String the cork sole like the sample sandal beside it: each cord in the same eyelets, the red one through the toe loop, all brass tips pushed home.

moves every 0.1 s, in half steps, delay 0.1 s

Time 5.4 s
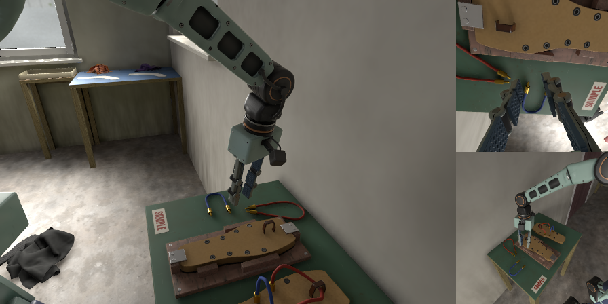C526 R510598387482597515430499429031e457484332

R544562555506426502500
R539548548504438500500
R530534536502456500500
R517516521500476498500
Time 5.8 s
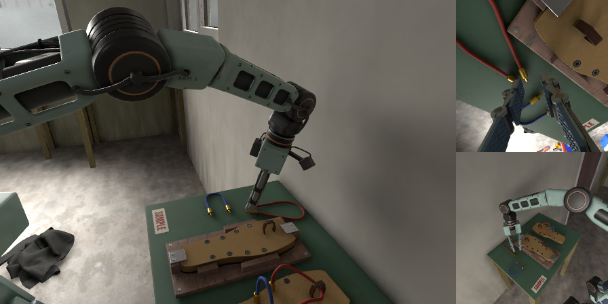C526 R519610398473596507475500403028e469513344

hold
R504498500
hold
hold
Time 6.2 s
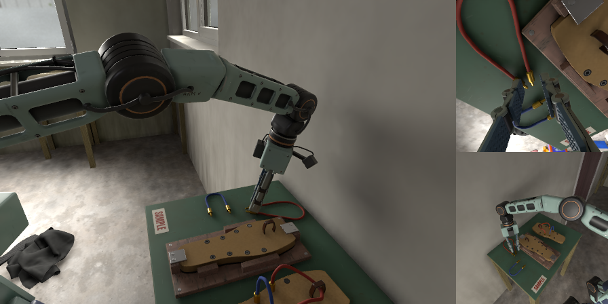C526 R520612400474596504481499402028e469521349

R502512502502502498495
R504526502502502498492
R504530500500502498500
R504528500500502496500
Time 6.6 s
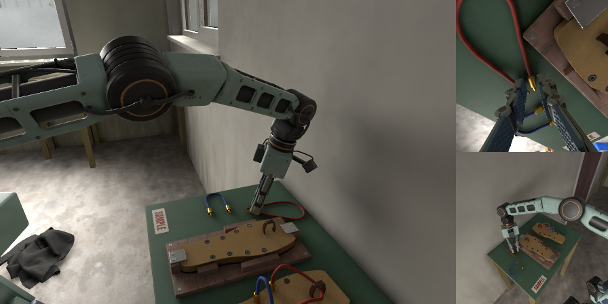C526 R521615400475597505480500402020e469522349

R504516500
hold
R498510502498500500480
hold
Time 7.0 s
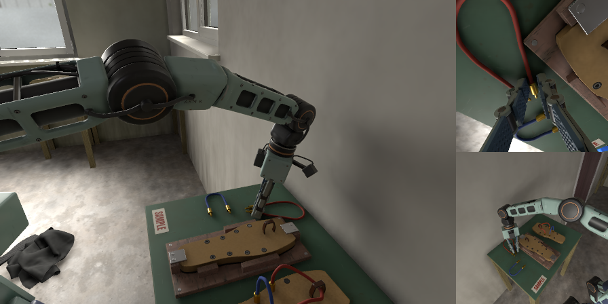C526 R522618400476597506479501402019e469523348

R498502502500500500500
R500502500
hold
hold
hold
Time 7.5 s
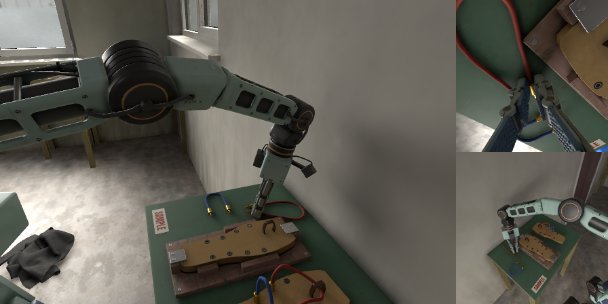C526 R521618400476597505479500402010e469523349

hold
R496472498500500496500
R492440497499500490500
R488408493497502484500
R486396493495502482500
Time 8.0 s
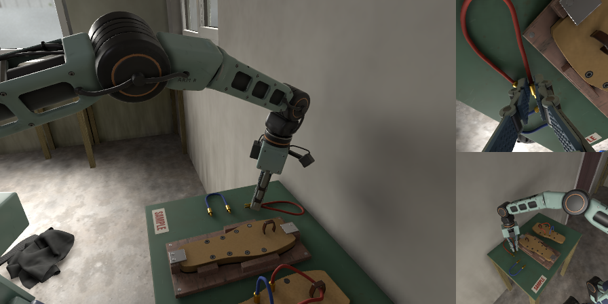C526 R520610399482598505479501402010e468514347

R484390493495500480500
R482394493495500480500
R477404491492500474500e428396495
R471416490490500467500e410394500
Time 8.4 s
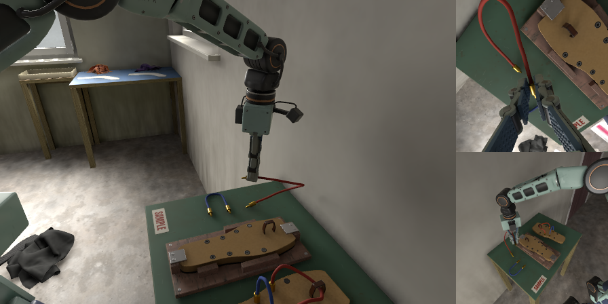C526 R516586398498600502478501402011e457489343

R467434488490500461500
R465452486489500457500
R465468488489502457500
R465474488487502459500
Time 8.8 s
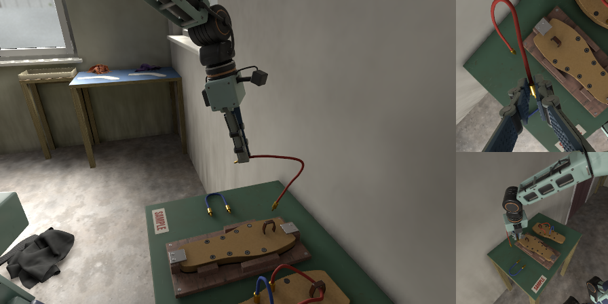C526 R509573395529595495478501402011e437468343

R465482486487502459500
R465486488489502457500
R465492488489502457500
R465496488489502457500
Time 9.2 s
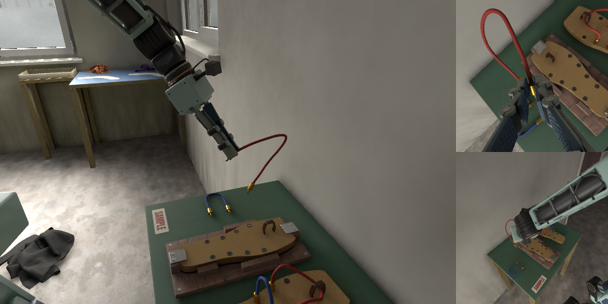C526 R501569392558580487478501403011e419459347

R469500488489502457500
R469506488489502457500
R471520486489502455500
R477538485489502457500
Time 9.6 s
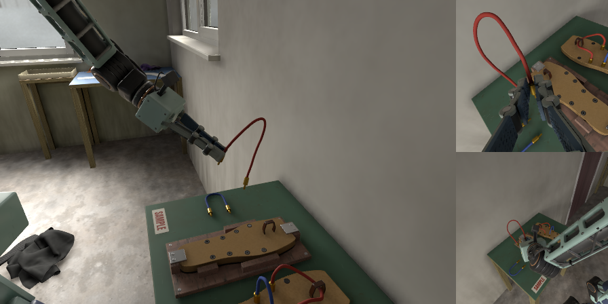C526 R494570389581556481477500403011e409460355

R489568489492500470500
R503596488497500486500
R513608483500500494500
R517602477500500496500
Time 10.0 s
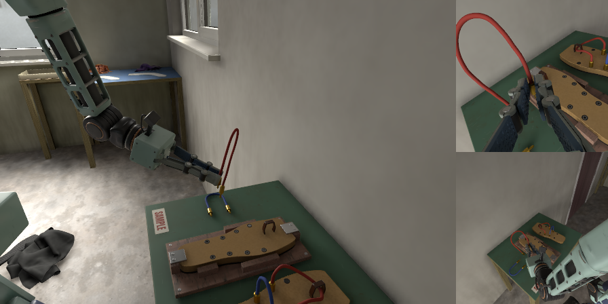C526 R493587386590538479477500403011e412475375

R527580454500500498500
R540556429
R549534411
R549518411500500500500
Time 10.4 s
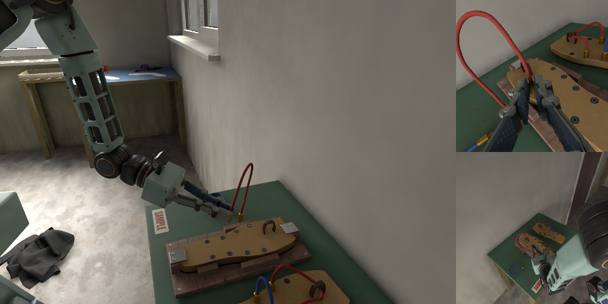C526 R500602374591536479477500403011e420490385

R539512423
R529508444
R514502471
R503500492
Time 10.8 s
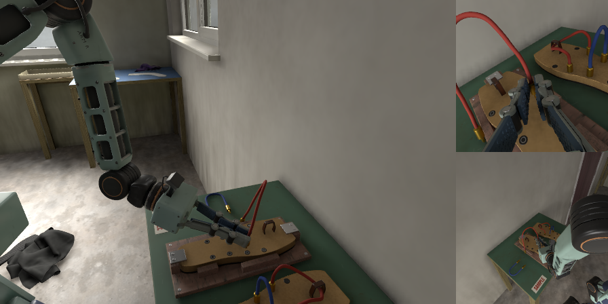C526 R508605359591536479477500403011e429493382

hold
hold
R502508500
R502518498500500498500
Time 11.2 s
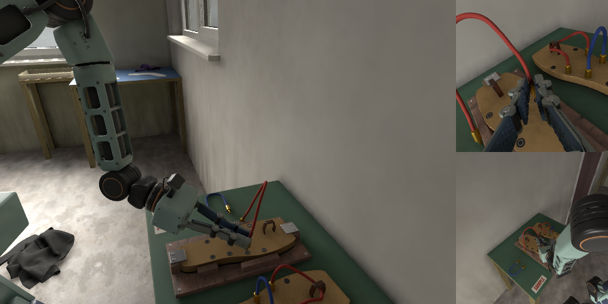C526 R508605359591536479477500403011e430493381

R502520498
R500516500
R500512500
hold
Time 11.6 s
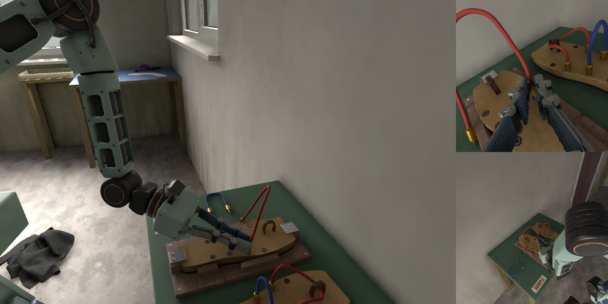C526 R509608359592534479477500403011e431498383

R500506500
hold
R498506500
R496518500
R494530500
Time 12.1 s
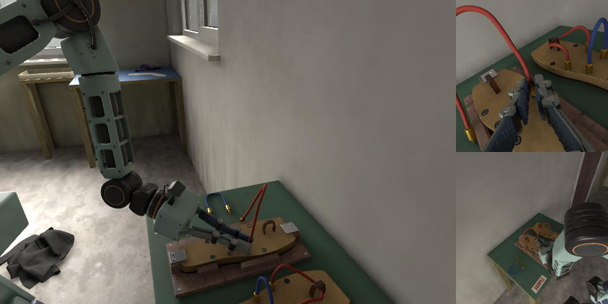C526 R509608359592534479477500403011e431498383

R494534502
R496530500
R496530502
hold
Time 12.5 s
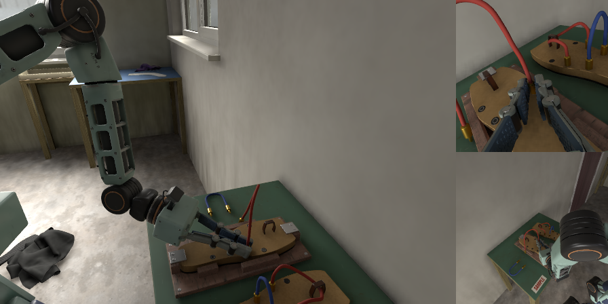C526 R509611359592532478477501403011e432503385

R494530502
hold
hold
R496516500500500506500
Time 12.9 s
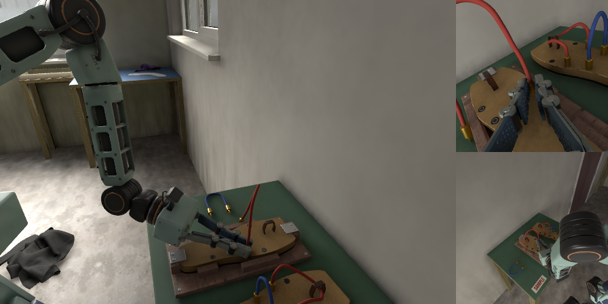C526 R509611359593531478477501403011e432503386

R498504500500500502513
R498500500
hold
hold
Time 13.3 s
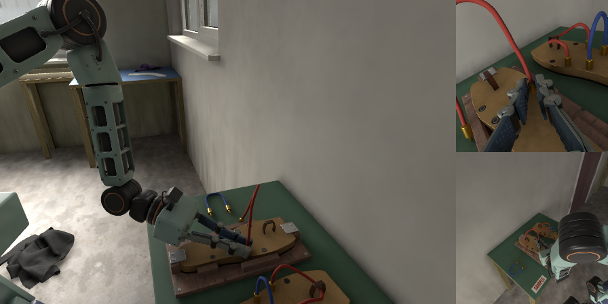C526 R508611359593531479477501403019e432503386

R500500500500502500500
hold
R502500500500500500500
hold
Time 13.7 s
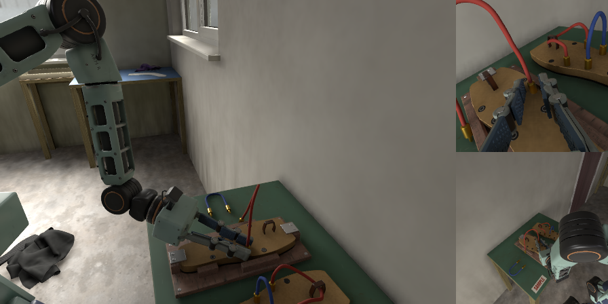C526 R508611359592531478476501403024e432503386

hold
R478488505502500504503
R461474510507502510504
R463468516527512508500
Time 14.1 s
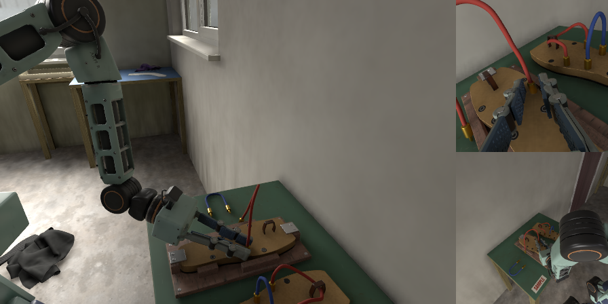C526 R507610360592533478476501403025e431501385

R477472521551524507500
R493478522564534502500
R505482522570540500500
R509486523572542498500
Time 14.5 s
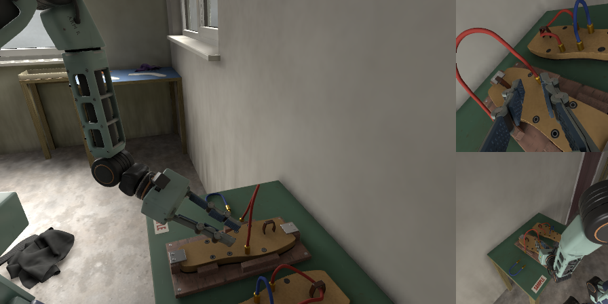C526 R501604364587544477461531413028e429486376

R509484523572544496500e502464460
R509484521568546496500e500468464
R509484521568548496500e502472464
R509486523566550496500
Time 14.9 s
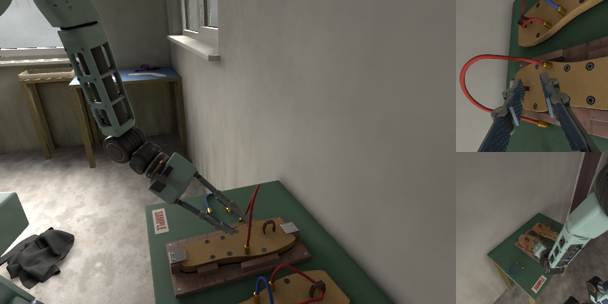C526 R503600369580555476440568458028e430478367

R509486523564552496500
R509484521562554496500
R509484521562558494500
R509486521560560492500
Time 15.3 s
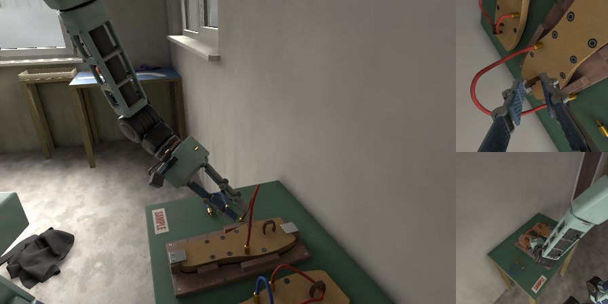C526 R505597374572565476438576522028e430473360

R509486523560560492500
R509486521556560493500
R509486521554562495500
R509486521552564495500
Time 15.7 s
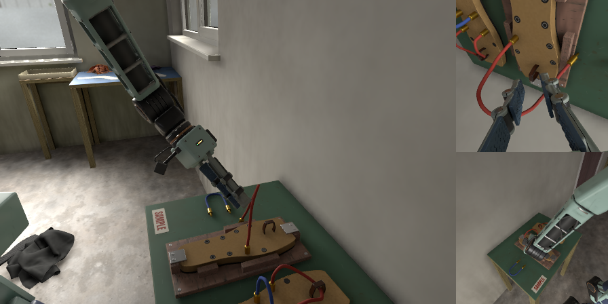C526 R507594378564573475466556576028e431471357

R509484521550566493500
R509486521548568493500
R509488519546566495500
R509490515538554494500
